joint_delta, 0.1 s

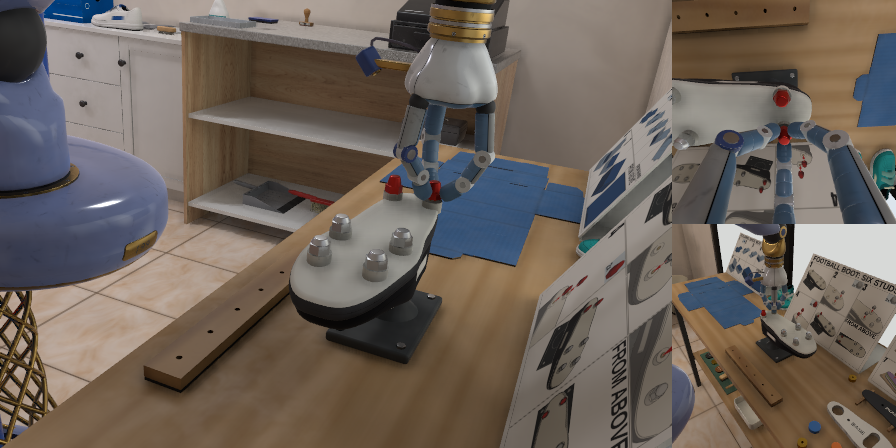R joints -5 33 8 84 -4 64 -43, 568 96 154, -1 0 -100, 55 84 0, 12, tips 0 -14 146, 13 6 146, -12 7 146. Torso joints 494. Base. Camera 703 -518 356, -34 86 -38, 91 40 8

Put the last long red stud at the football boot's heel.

R458500439497534502755488t500505498i493497497m504496498 B500500500
